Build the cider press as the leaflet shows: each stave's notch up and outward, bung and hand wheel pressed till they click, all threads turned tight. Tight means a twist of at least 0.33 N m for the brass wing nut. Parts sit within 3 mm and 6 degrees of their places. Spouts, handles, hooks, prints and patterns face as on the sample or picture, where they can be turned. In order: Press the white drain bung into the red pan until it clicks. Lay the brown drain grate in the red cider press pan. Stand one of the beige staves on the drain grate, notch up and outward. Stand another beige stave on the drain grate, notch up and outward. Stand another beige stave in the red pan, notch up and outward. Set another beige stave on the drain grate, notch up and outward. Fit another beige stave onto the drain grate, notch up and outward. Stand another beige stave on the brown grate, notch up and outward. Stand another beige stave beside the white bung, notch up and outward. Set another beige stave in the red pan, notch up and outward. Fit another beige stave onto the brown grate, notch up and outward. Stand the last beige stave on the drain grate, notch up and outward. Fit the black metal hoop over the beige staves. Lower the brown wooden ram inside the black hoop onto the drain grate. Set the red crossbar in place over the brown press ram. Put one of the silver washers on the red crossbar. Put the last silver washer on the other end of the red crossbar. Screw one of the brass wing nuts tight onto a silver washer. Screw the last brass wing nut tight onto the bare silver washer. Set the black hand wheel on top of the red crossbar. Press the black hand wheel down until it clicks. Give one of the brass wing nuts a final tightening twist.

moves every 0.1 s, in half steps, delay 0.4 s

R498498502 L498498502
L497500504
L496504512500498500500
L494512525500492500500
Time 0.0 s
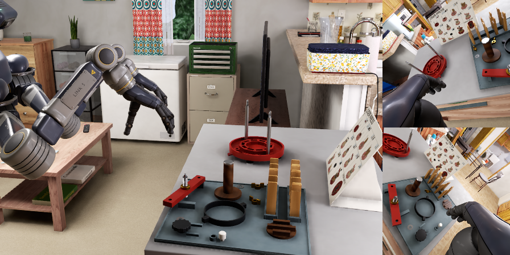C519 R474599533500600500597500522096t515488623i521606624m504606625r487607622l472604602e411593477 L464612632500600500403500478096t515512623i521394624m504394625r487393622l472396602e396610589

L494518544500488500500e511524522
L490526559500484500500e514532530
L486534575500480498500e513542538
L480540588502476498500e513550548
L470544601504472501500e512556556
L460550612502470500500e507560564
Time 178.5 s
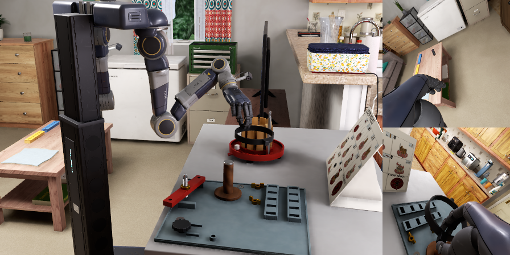C519 R551623619509598483544481412017t516530624i522562626m506562625r490543556l478542551e477627631 L392618784506600493521492403096t515512623i521394624m504394625r487393622l472396602e403627719

R505486558500462500500
R505486558500462500500
R505486558500464500500
R505486558501464498500
R504486560503462500500
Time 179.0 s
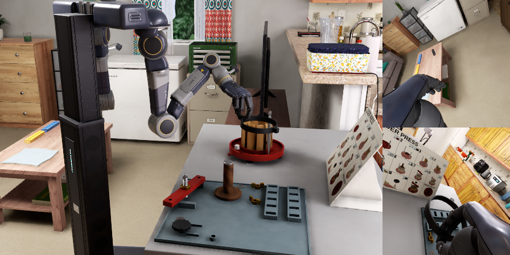C519 R552620634513598487569482430017t516530624i522562626m506562625r490543556l478542551e476627632 L392618784506600493521492403096t515512623i521394624m504394625r487393622l472396602e403627719

R502486558502462501500
R505486558500464500500
R505486558500464500500
R505486558502464501500
R504486560502462501500
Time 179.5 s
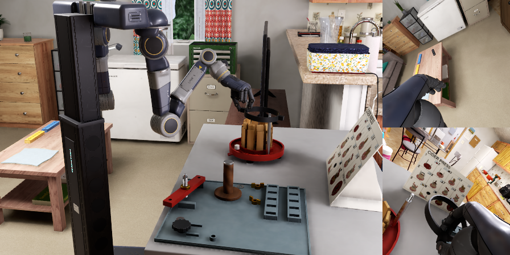C519 R554617651516599493589483459017t516530624i522562626m506562625r490543556l478542551e479627632 L392618784506600493521492403096t515512623i521394624m504394625r487393622l472396602e403627719

R505486558501462498500t502530488i499483494e526494499
R504490557501464498500
R503500554502464501500
R504518550502464501500
R504542540500466500500
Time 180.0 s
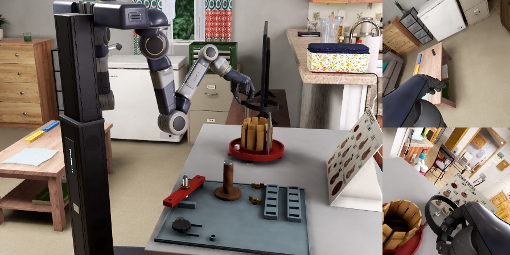C519 R556613669516599500599484496017t515530624i523562626m506562625r490543556l478542551e486625634 L392618784506600493521492403096t515512623i521394624m504394625r487393622l472396602e403627719

R501552526501474498500
R500546510503484500500
R499530502501492498500
R500512497501498498500
hold
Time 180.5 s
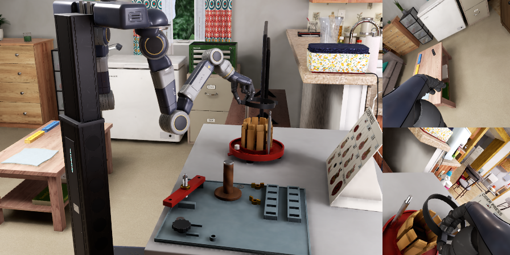C519 R558619683514599505595486528017t514530624i525561626m506563626r490543556l478542551e487625633 L392618784506600493521492403096t515512623i521394624m504394625r487393622l472396602e403627719

Rt505530488i497484494
R497498498501500498500
hold
hold
hold
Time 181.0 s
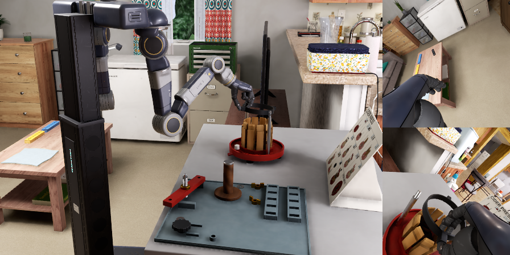C519 R558625684513599506593485533017t514530624i525561626m506563626r490543556l478542551e481626632 L392618784506600493521492403096t515512623i521394624m504394625r487393622l472396602e403627719

hold
R500498497
hold
R500498497
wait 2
R498498499t506530488
R499498502 B500500499
R498498503 B500500498
R498498503501498498500 B500501497
